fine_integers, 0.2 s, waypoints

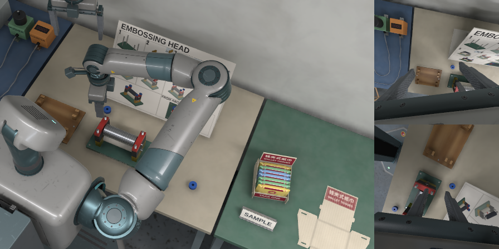R 424 50 151, 0 0 -100, 92 40 0, 47. L 548 210 294, 0 0 -100, 42 -91 0, 128. Base. Camera -295 -490 1617, 48 16 -86, 47 -88 10
42389,4989,15073,17185,26271,-19,4720,54843,20991,29366,30641,6763,28,12800,0,0,0

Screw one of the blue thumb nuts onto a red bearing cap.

47918,5862,13186,10556,29621,-9,4399,54996,20948,29227,30620,6852,11,12800,-2,4,-1
